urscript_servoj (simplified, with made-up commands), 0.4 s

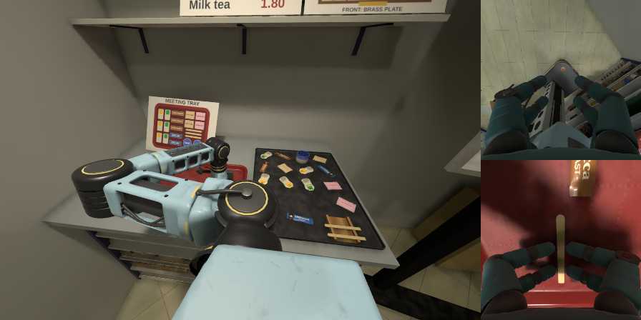R joints 90 3 104 122 97 78 145, 196 -536 799, 0 0 -100, 0 -100 0, 14, tips 19 -15 109, 19 15 109, -19 15 109, -19 -15 109. L joints 27 116 12 134 -44 100 0, 265 289 1070, 0 0 -100, 71 -70 0, 40, tips 19 28 131, 19 -28 131, -19 -28 131, -19 28 131. Torso joints 604. Base. Head -83 37. Camera 62 -86 1319, 10 -79 -60, -99 -12 0
right: servoj([1.5758, 0.0474, 1.8134, 2.1233, 1.6973, 1.3620, 2.5298])
right: rq_move(224)
right: set_thumb([0.019, -0.015, 0.109])
right: set_index([0.019, 0.015, 0.109])
right: set_middle([-0.019, 0.015, 0.109])
right: set_ring([-0.019, -0.015, 0.109])
left: servoj([0.4739, 2.0237, 0.2148, 2.3303, -0.7752, 1.7515, -0.0030])
left: rq_move(165)
left: set_thumb([0.019, 0.028, 0.131])
left: set_index([0.019, -0.028, 0.131])
left: set_middle([-0.019, -0.028, 0.131])
left: set_ring([-0.019, 0.028, 0.131])
set_torso([0.604])
set_base([0.000, 0.000, 0.0000])
set_head([-1.4503, 0.6431])

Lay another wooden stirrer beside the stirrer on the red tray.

right: servoj([1.6107, 0.0703, 1.7341, 2.1719, 1.6340, 1.4116, 2.4692])
right: rq_move(215)
right: set_thumb([0.019, -0.017, 0.109])
right: set_index([0.019, 0.016, 0.109])
right: set_middle([-0.019, 0.016, 0.109])
right: set_ring([-0.019, -0.017, 0.109])
left: servoj([0.4755, 2.0231, 0.2142, 2.3310, -0.7750, 1.7521, -0.0025])
left: rq_move(164)
left: set_middle([-0.019, -0.028, 0.132])
set_base([0.000, 0.000, 0.0002])
